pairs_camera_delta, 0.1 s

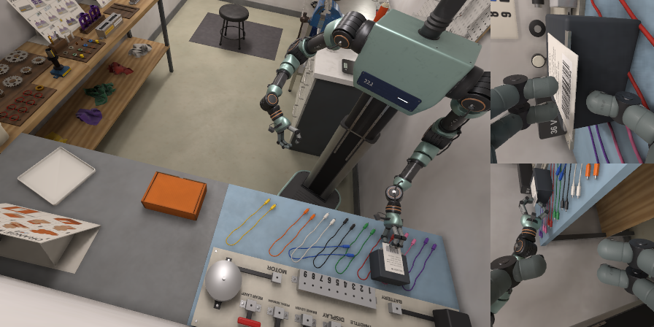R 227 -83 1148, 50 87 2, -51 27 82, 40, tips 0 -29 130, 12 28 131, -12 28 131. L 617 358 1037, -23 93 -28, -3 28 96, 22, tips 0 20 130, 12 -19 131, -12 -19 130. Base. Camera 1914, 10 -55 -83

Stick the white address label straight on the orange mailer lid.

R: position x=+0 y=+0 z=+0 grip=-1 thumb thumb_x=+0 thumb_y=+0 thumb_z=+0 index index_x=+0 index_y=+1 index_z=+0 | L: position x=-1 y=+5 z=-4 rotation rx=+0.2 ry=+0.1 rz=+0.0 grip=+1 thumb thumb_x=+0 thumb_y=+1 thumb_z=+0 index index_x=+0 index_y=+0 index_z=+0 middle middle_x=+0 middle_y=+0 middle_z=+0 | base forward=+0 left=+0 turn_left=+0.0
